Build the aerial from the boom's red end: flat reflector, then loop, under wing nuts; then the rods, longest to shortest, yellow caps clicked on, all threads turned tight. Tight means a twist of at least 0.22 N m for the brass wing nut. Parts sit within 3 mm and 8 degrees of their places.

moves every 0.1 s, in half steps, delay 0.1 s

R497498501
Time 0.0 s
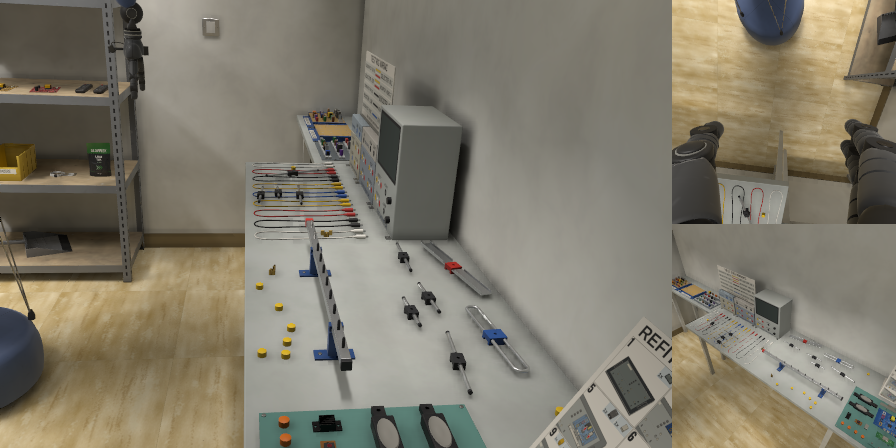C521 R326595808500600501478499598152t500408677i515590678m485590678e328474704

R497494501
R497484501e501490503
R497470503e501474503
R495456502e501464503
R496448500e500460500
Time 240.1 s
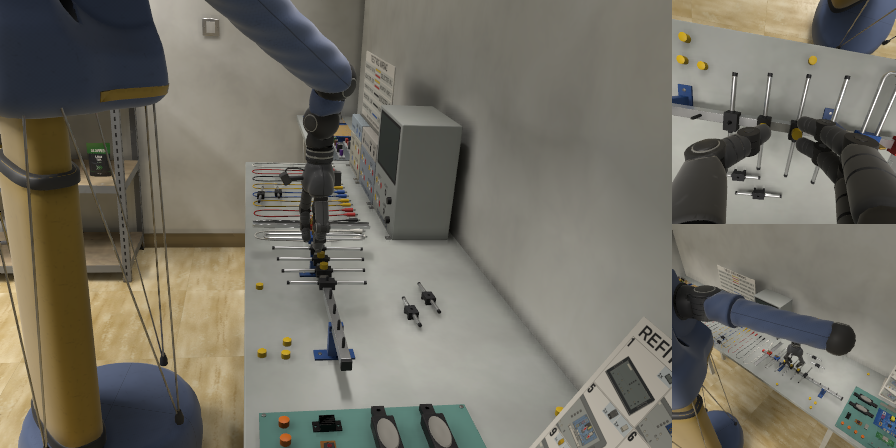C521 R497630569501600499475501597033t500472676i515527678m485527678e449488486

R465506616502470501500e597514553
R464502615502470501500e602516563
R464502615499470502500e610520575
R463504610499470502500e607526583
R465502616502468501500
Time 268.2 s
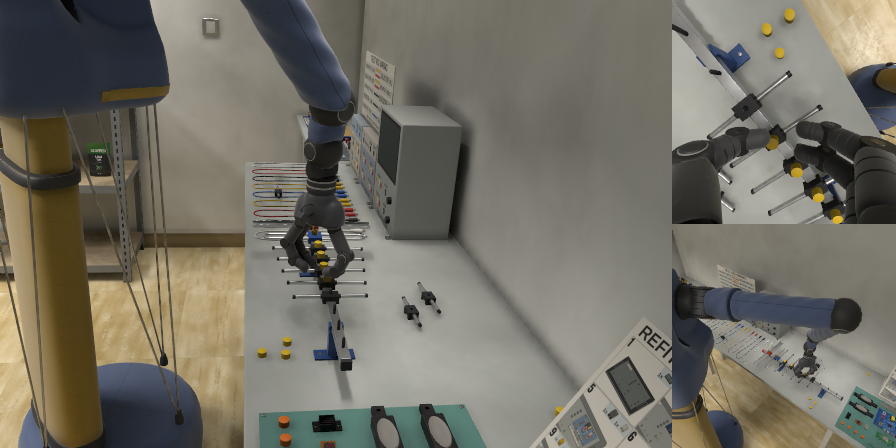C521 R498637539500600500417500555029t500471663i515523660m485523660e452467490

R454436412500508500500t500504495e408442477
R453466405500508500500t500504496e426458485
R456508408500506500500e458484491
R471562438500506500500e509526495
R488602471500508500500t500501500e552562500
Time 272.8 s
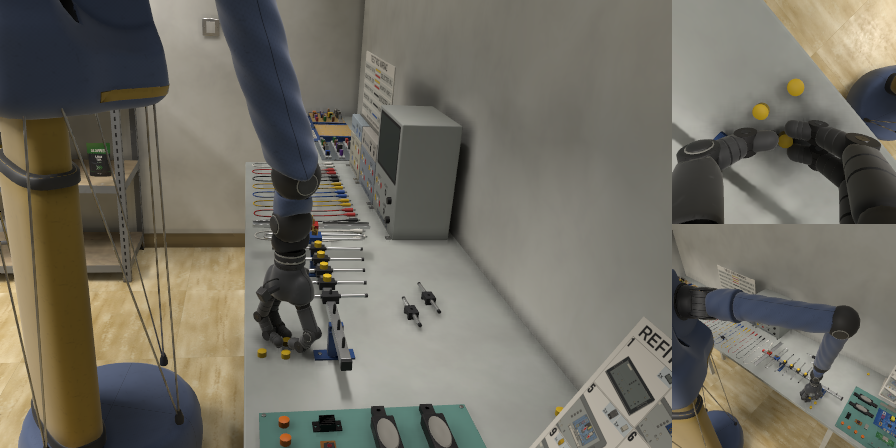C521 R486667513500600500423500564007t500482659i515510660m485514660e456476491

R499494502i500499499
R499484502t500502499i500498499m500498499
R497470501500498500500m500497499
R497454501500496500500t500503499
R498436504500494500500
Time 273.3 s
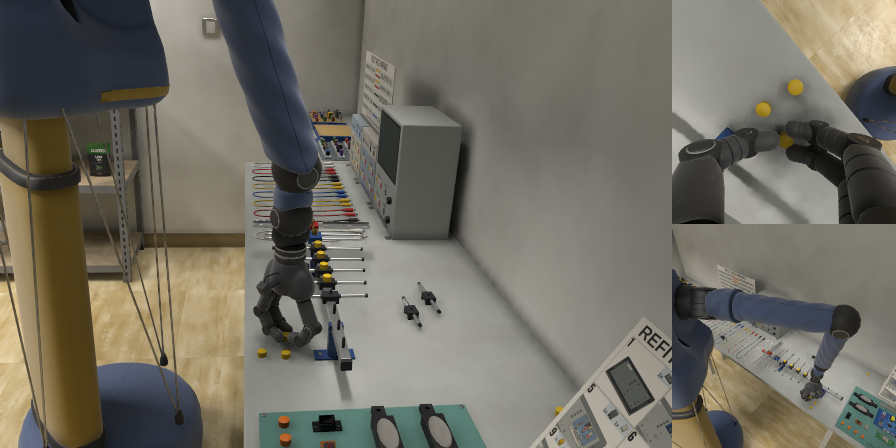C521 R486663513500600500423500563005t500483658i515510660m485513660e454474490

R497418501499494502500i500498499e451456487
R500402504499494502500m500497499e440448484
R506392507500494500500t500503498e438442488
R522396515500494500500t500504498i500497499m500496498e460448498
R549422533500492500500e499476508
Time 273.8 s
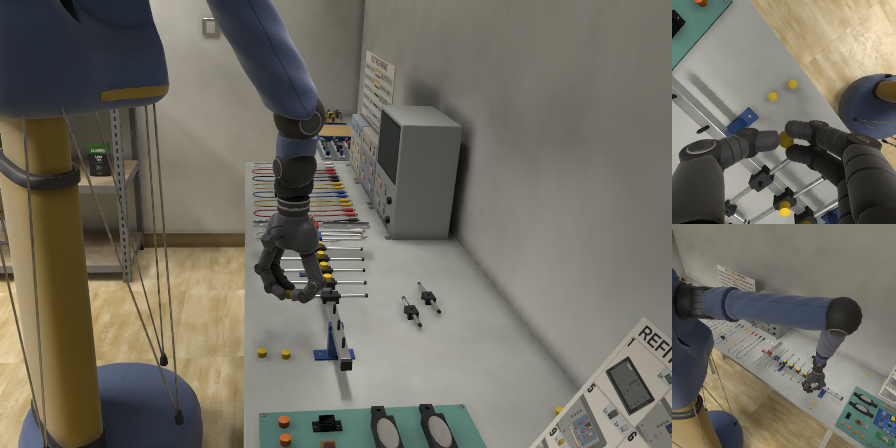C521 R487638514500600500419501559005t500484658i515510660m485513660e438459486

R573458549499492502500e535510510
R585504557499494502500e568542513
R576534551
R545538532500498500500
R516526513
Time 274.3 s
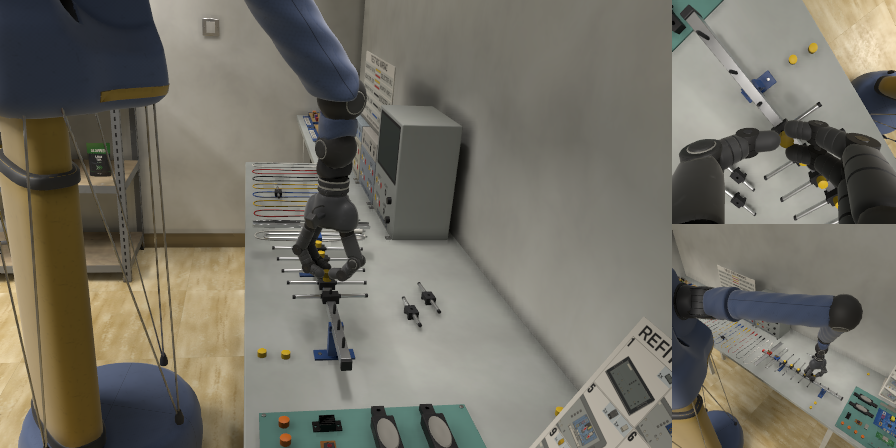C521 R506635525500600500416500554004t500484658i515510660m485513660e446461489

R500510506
hold
hold
hold
hold
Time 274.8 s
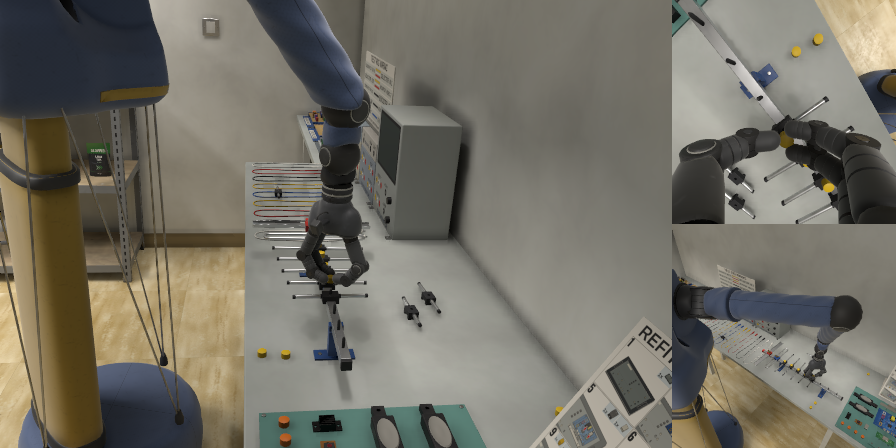C521 R507637527500600500416500554004t500484658i515510660m485513660e451464490

R500498500
R500498500
hold
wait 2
R499502502
R498506504
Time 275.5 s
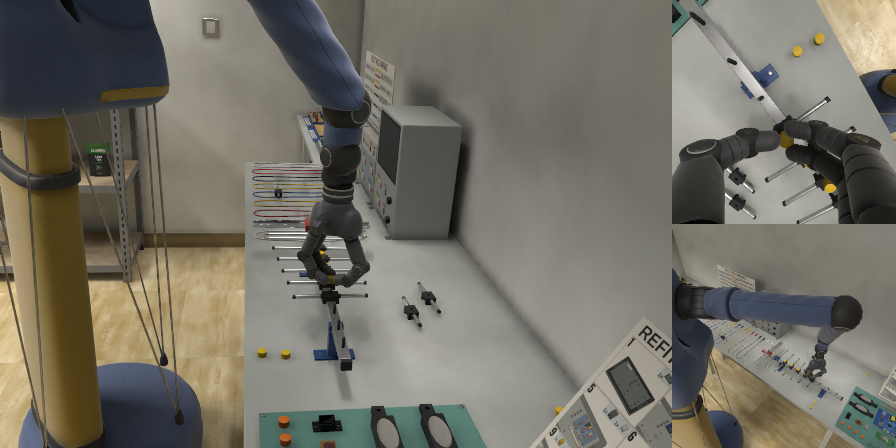C521 R507638526500600500416500554004t500484658i515510660m485513660e451464490

R498508506
R498508504
R497508501
R497508501
R499506502
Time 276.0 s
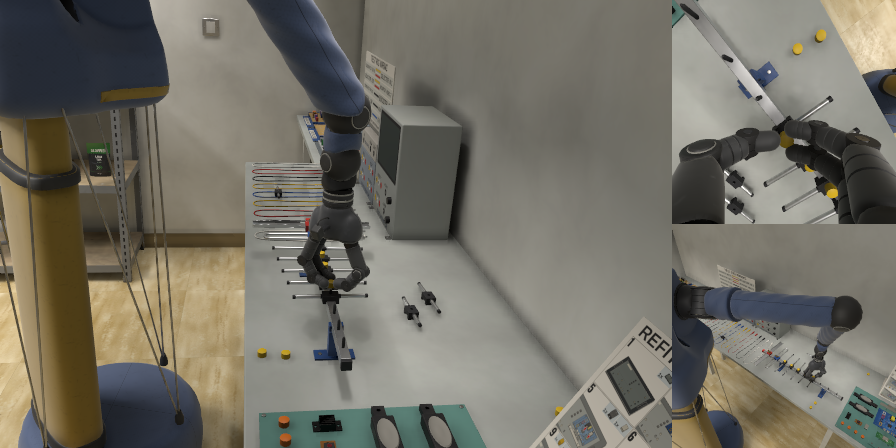C521 R507640527500600500416500554004t500484658i515510660m485513660e453465491

R499506502
R497508501
R497510501
R497508501
R497508501
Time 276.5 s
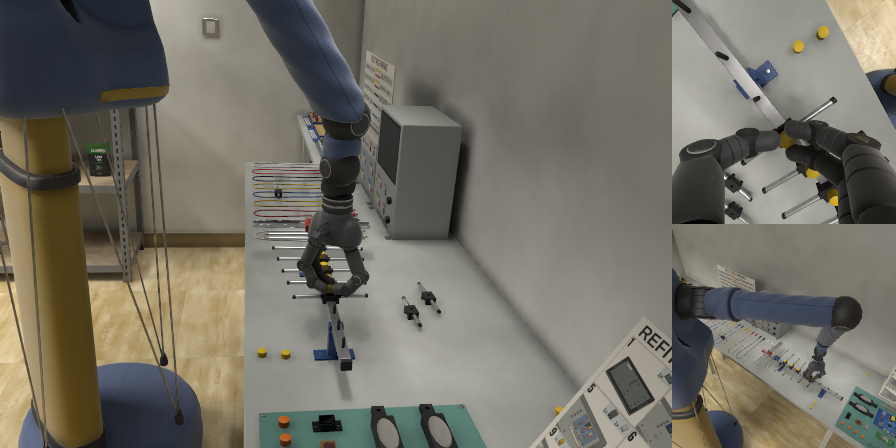C521 R507643527500600500416500554004t500484658i515510660m485513660e455467491

R497508501e506516500
R497494501e506504502
hold
hold
hold
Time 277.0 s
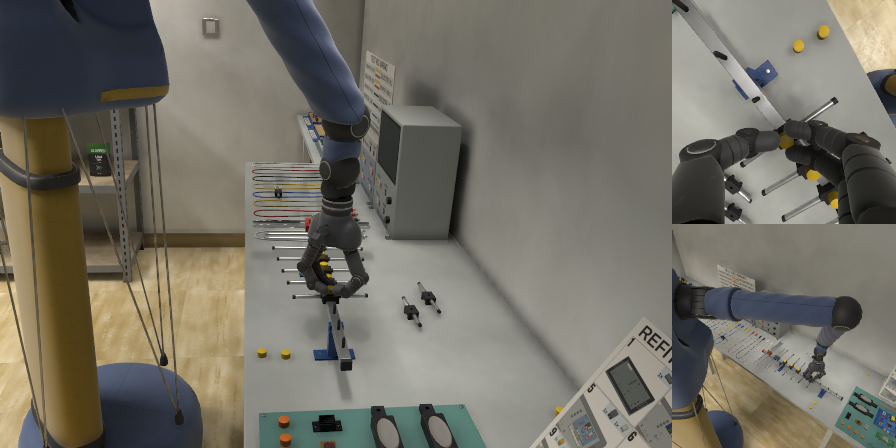C521 R507644527500600500416500554004t500484658i515509660m485513660e455467491

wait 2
Rt500502499i500499500m500497499
Rt500501500i500499500m500499500
R497498503t500499500i500501500m500501500
Rt500498500i500503500m500503500
Rt500496500i500504500m500504500
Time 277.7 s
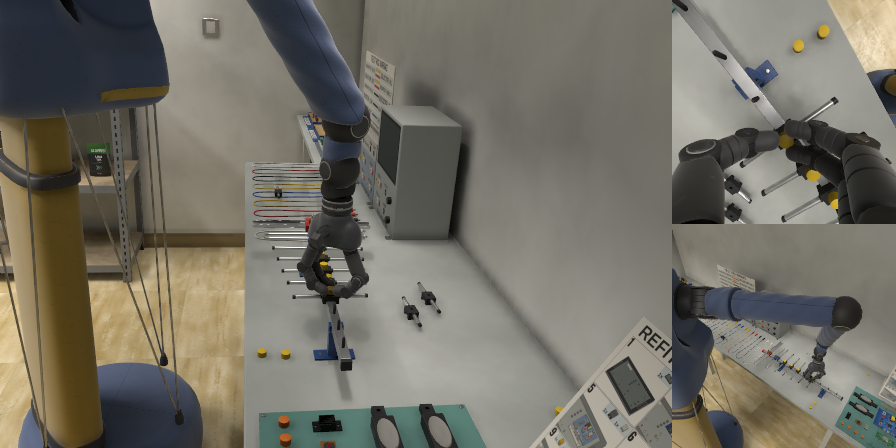C521 R507644527500600499416500554005t500483659i515510660m485513660e455467491

R497494501t500495500i500508500m500506500
R497484501t500494500i500509500m500505500
R497474503t500498500
R492474503
R489478506
